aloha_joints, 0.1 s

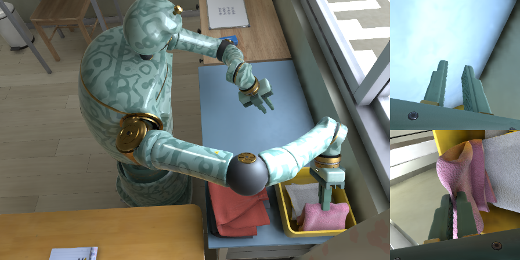R joints 125 31 -124 75 121 -124 81, 627 -384 923, 0 -69 -72, -1 72 -69, 7. L joints 77 11 -64 114 86 -139 41, 533 -5 890, 57 -10 -82, 82 5 56, 20. Torso joints 194. Base. Camera 303 -620 1695, -5 55 -83, 100 -1 -6
[1.343, 0.189, -1.115, 1.990, 1.504, -2.421, 0.711, 0.18, 2.177, 0.538, -2.161, 1.311, 2.120, -2.162, 1.407, 0.06, 0.194, 0.000, 0.000, 0.000]

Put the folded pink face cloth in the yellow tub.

[1.343, 0.189, -1.115, 1.990, 1.505, -2.421, 0.711, 0.18, 2.174, 0.526, -2.145, 1.303, 2.146, -2.154, 1.405, 0.04, 0.194, 0.000, 0.000, 0.000]
